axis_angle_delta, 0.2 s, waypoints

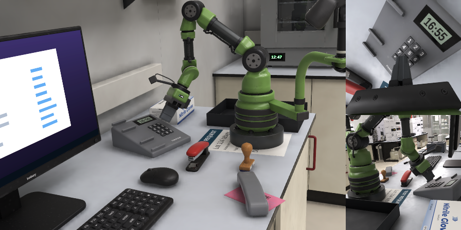R 269 -144 89, 57 5 -82, -9 -99 -12, 0. Camera 673 1118 477, -31 -91 -28, -94 34 -6

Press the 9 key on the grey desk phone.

position: 0.7 -0.3 -2.1; rotation: -0.84 -0.53 -0.14 0.1
